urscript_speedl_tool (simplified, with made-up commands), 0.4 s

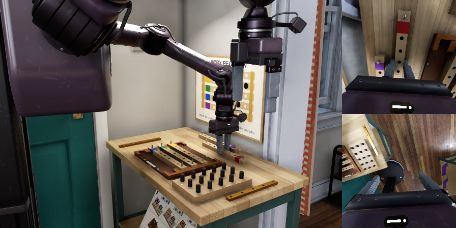R 161 121 607, 0 100 0, 29 0 -96, 110. L 194 415 1117, 0 100 0, -86 0 -52, 23. Base. Camera 1252, 0 24 97, 100 1 0

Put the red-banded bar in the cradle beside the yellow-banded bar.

right: speedl(in_tool([0.000, 0.000, 0.000, 0.00, 0.00, 0.00]), a=5)
right: rq_move(0)
left: speedl(in_tool([-0.002, 0.005, -0.114, 0.00, 0.00, -0.16]), a=5)
left: rq_move(224)
set_base([0.000, 0.000, 0.000])
